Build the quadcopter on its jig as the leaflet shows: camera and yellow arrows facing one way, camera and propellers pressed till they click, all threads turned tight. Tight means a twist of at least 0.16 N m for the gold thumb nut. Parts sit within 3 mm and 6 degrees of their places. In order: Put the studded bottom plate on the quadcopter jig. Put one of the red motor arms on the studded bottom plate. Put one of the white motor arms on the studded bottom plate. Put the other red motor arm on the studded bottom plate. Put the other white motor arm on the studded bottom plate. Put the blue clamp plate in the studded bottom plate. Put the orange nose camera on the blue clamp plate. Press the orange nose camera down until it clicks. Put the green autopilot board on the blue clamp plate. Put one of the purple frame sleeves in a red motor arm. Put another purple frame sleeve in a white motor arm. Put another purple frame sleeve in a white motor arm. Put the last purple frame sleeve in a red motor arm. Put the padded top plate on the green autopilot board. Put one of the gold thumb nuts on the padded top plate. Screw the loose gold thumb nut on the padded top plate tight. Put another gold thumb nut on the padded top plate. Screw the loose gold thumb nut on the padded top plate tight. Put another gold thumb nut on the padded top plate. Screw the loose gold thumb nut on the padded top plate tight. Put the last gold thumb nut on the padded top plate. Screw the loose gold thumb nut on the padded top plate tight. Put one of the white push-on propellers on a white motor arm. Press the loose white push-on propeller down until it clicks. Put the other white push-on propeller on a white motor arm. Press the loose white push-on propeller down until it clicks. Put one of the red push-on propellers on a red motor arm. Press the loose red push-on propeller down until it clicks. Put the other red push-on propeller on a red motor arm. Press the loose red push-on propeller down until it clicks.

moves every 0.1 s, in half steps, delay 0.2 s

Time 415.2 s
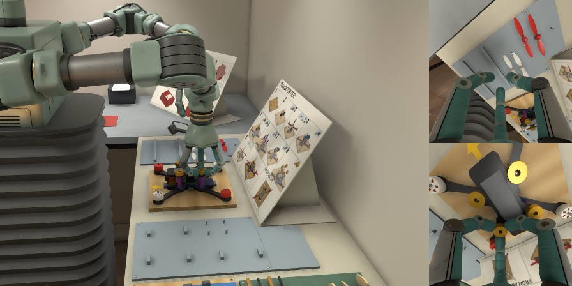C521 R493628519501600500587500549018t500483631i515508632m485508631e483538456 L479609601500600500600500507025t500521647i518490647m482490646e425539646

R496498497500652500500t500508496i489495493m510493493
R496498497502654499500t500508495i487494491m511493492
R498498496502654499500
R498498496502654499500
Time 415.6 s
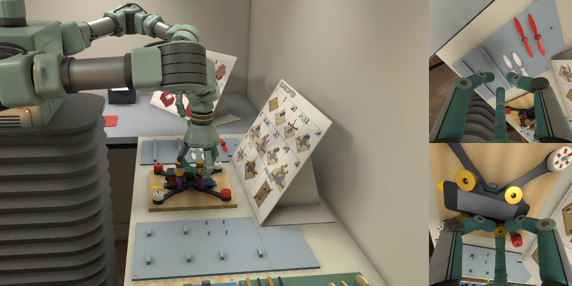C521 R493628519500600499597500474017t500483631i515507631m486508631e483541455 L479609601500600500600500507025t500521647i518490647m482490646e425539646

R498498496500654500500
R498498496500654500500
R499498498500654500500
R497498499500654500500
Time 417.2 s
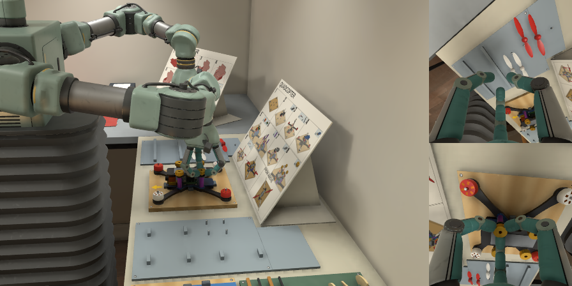C521 R493628519500600500409500542017t500483631i514507631m485508631e483562449 L479609601500600500600500507025t500521647i518490647m482490646e425539646

R499498498500654500500
R498498496500654500500
R498498496500654500500
R498498496502646499500
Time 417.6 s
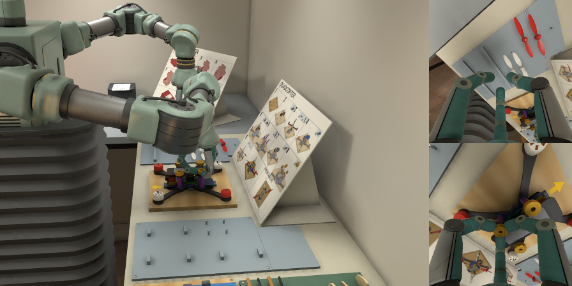C521 R493628519500600500469500595017t500483631i514507631m485508631e481569450 L479609601500600500600500507025t500521647i518490647m482490646e425539646

R498498496502608499500
R498498496500564500500
R498496496500526500500t500506497i490495494m510494494
Rt500507496i489495493m511494493
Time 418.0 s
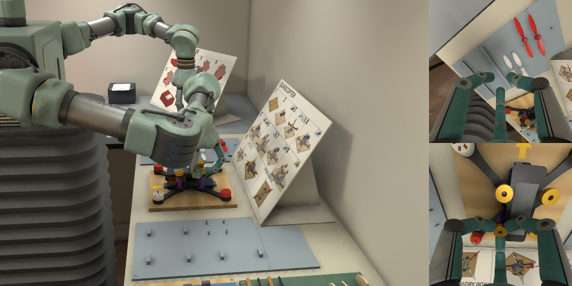C521 R493628519500600500540500592017t500484631i515507631m485508631e480576450 L479609601500600500600500507025t500521647i518490647m482490646e425539646

Rt500508496i488494492m512493492
hold
Rt500504498i493497496m506496496
Rt500499500i499500500m500499500
Rt500498500i501501500m499501500
Rt500497500i502501500m498501500
Rt500497500i503501500m497501500
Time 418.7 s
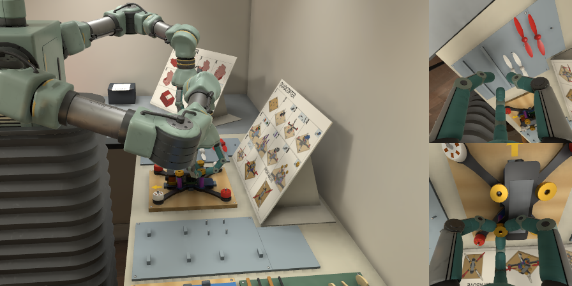C521 R493628519500600500546500589018t500483631i515508631m485509631e480577450 L479609601500600500600500507025t500521647i518490647m482490646e425539646

hold
hold
R497498499t500498500i501501500m499501500
R497496499500476500500i501502500
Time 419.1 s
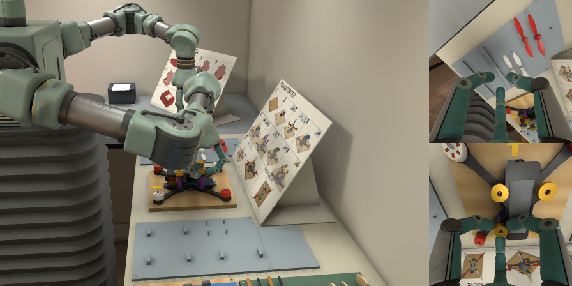C521 R493628519500600500546500589025t500479631i519509632m482510631e480577450 L479609601500600500600500507025t500521647i518490647m482490646e425539646

R497494499500430500500t500498501m499501501
R499492498500386500500i501501501m499501501
R499492498500358500500
R499494498500348500500
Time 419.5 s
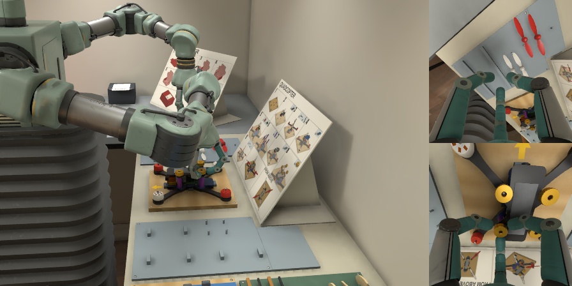C521 R493628519500600500529500596028t500477632i519511632m481511632e480576450 L479609601500600500600500507025t500521647i518490647m482490646e425539646

R499496498500344500500
R496496497500344500500
R496498497500344500500
R496498497500344500500
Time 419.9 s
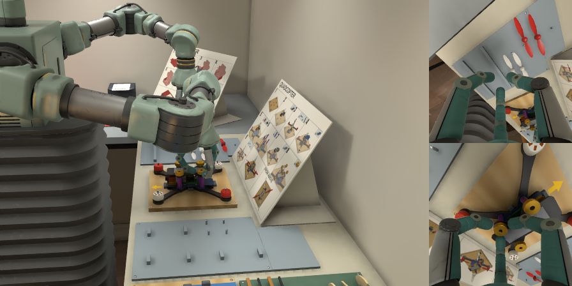C521 R493627519500600500451500587029t500477632i520511633m481511632e482568450 L479609601500600500600500507025t500521647i518490647m482490646e425539646

R499498498500344500500
R499496498500342500500
R499496498500342500500
R499496498500344500500
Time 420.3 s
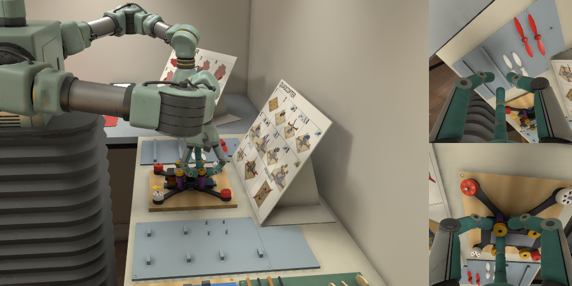C521 R493627519500600500402500522029t500477632i520511633m481511632e483561450 L479609601500600500600500507025t500521647i518490647m482490646e425539646

R498496496500344500500
R498498496500344500500
R496498497500344500500e500472509
R497498499500344500500
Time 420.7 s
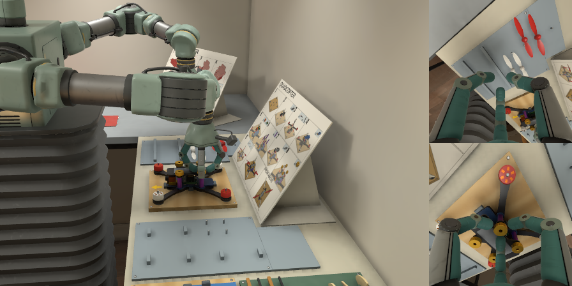C521 R493627519500600500419500442029t500477632i520511633m481511632e483554450 L479609601500600500600500507025t500521647i518490647m482490646e425539646

R497498499500344500500
R499496498500342500500
R499496498500342500500
R496496497500342500500
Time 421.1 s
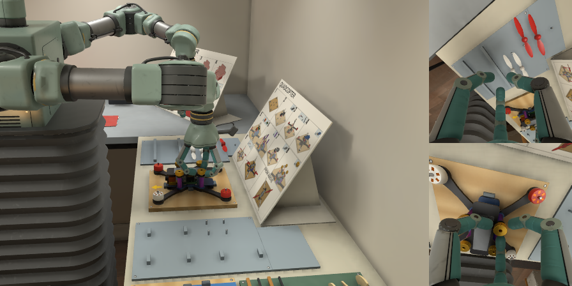C521 R493627519500600500489500401029t500477632i520511633m481511632e484549452 L479609601500600500600500507025t500521647i518490647m482490646e425539646

R498498496500344500500
R498498496500344500500
R498498496500344500500
R499498498500342500500
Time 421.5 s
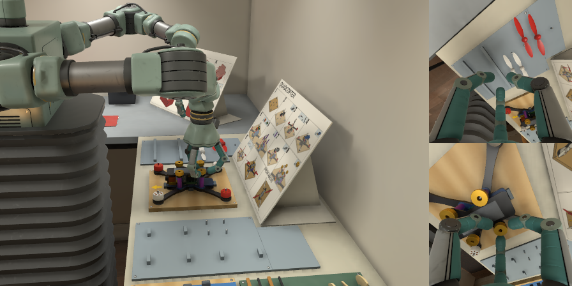C521 R493627519500600500567500426029t500477632i520511633m481511632e483544453 L479609601500600500600500507025t500521647i518490647m482490646e425539646

R497498499500342500500
R497496499500342500500
R499496498500344500500
R498498496500368500500
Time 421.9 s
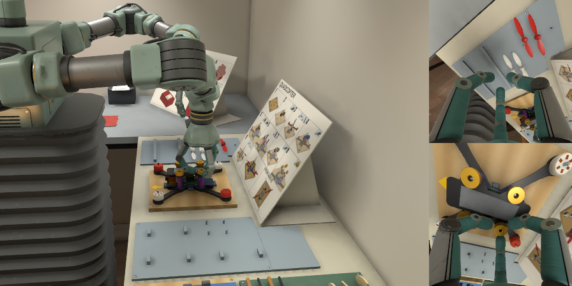C521 R493627519500600500600500501029t500477632i520511633m481511632e483540455 L479609601500600500600500507025t500521647i518490647m482490646e425539646

R498498496500414500500
R496498497500456500500
hold
hold
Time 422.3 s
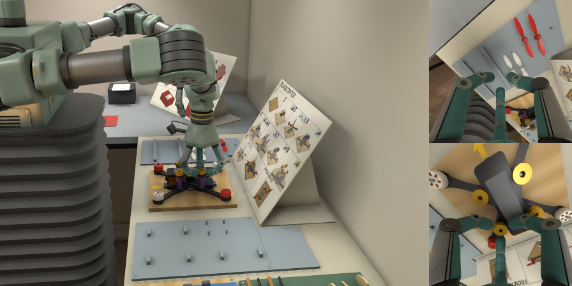C521 R493627519500600500578500562029t500477632i520511633m481511632e483537456 L479609601500600500600500507025t500521647i518490647m482490646e425539646

R499498498
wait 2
Rt500505500i496498500m503498500
Rt500512500i489494500m510494500
Rt500507500i494497500m506497500
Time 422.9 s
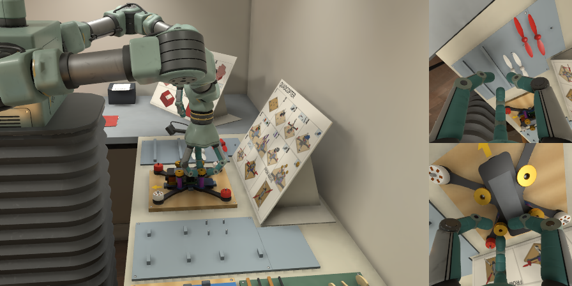C521 R493627519500600500576500565029t500477632i520511633m481511632e483537457 L479609601500600500600500507025t500521647i518490647m482490646e425539646

Rt500502498i496498497m503498497
Rt500505495i492495492m508495493
Rt500508493i488493489m511493490
R499496498500508500500t500507495i489494491m511494492
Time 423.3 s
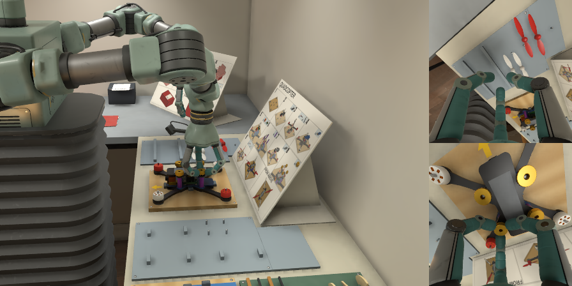C521 R493627519500600500576500565019t500483633i516509634m485509633e483537457 L478609601500600500600500507025t500521647i518490647m482490646e425539646

R496496497502548499500t500505496i491496494m508496494
R496496497502594499500t500505497i492496495m508496495
R496498497502630499500
R499498498500648500500
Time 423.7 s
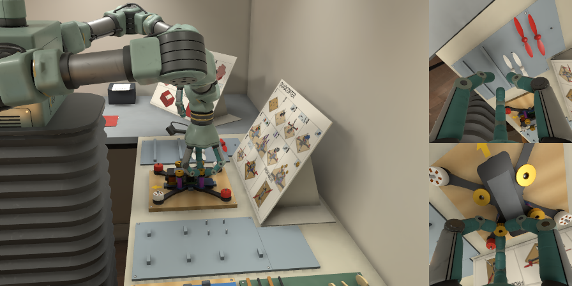C521 R493628519500600500579500561017t500483631i515508631m486508631e483537457 L479609601500600500600500507025t500521647i518490647m482490646e425539646

R499498498500654500500i491495494
R499498498500658500500t500507496i489494493m509494493
R498498496500658500500t500508495i488494492m511493492e503536489
R499498498500658500500i487494491
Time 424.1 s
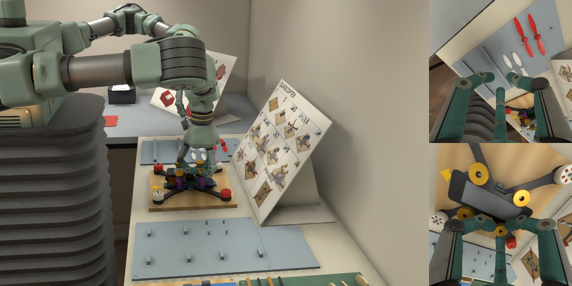C521 R493628519500600500600500494017t500483631i515508631m486508631e483540455 L479609601500600500600500507025t500521647i518490647m482490646e425539646

R498498496500658500500
R498496496500656500500
R498496496502656499500
R498496496500656500500
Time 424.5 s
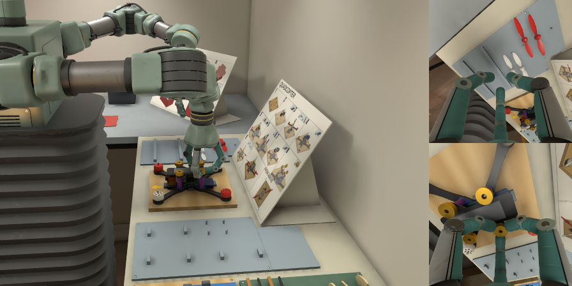C521 R493628519500600500561500421017t500484631i515508631m486508631e484545453 L479609601500600500600500507025t500521647i518490647m482490646e425539646

R498496496500658500500
R498496496500658500500
R498498496500658500500
R498496496500658500500
